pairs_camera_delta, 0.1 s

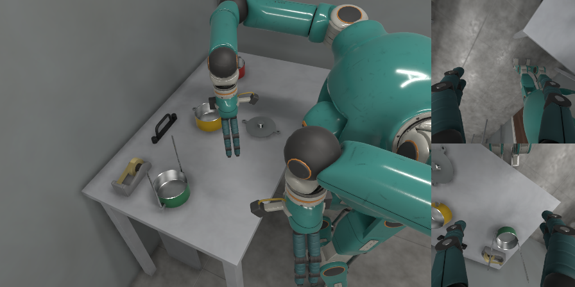R 40 -30 935, 10 69 72, 9 71 -69, 126, tips 0 -75 146, 12 74 147, -12 74 147. L 149 173 596, 10 68 72, -4 -72 69, 126, tips 0 75 145, 12 -74 147, -12 -74 147. Base. Camera 903, -10 -69 -72

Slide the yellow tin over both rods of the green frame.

R: position x=-10 y=-17 z=+48 rotation rx=-0.3 ry=-2.1 rz=-2.2 | L: position x=+0 y=+0 z=+0 | base forward=+0 left=+0 turn_left=+0.0
